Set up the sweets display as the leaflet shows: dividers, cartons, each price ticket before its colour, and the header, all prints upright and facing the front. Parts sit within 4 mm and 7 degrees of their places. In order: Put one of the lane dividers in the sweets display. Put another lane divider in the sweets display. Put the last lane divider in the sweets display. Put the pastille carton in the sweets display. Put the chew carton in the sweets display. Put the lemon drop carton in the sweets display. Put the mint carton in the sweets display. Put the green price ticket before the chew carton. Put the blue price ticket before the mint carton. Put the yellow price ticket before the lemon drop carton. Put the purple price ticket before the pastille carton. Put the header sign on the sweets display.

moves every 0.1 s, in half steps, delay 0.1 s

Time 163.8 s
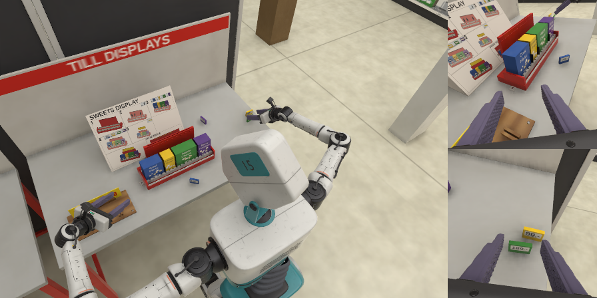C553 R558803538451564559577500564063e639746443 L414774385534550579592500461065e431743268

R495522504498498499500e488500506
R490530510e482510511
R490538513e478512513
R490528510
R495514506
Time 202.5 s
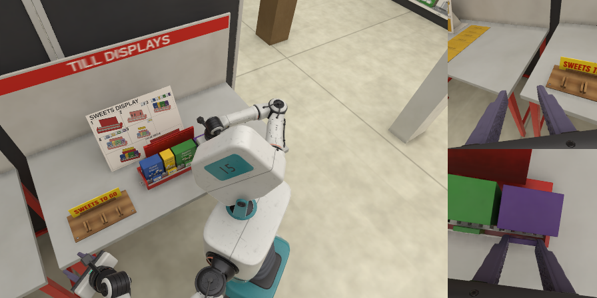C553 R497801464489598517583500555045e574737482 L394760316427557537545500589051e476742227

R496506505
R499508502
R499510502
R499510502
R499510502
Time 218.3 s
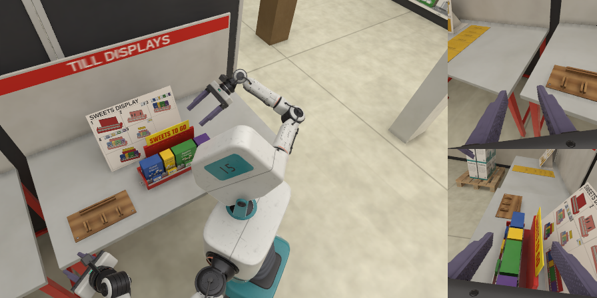C553 R482746474427550452445500584100e593742476 L394760316427557537545500589051e476741227

done
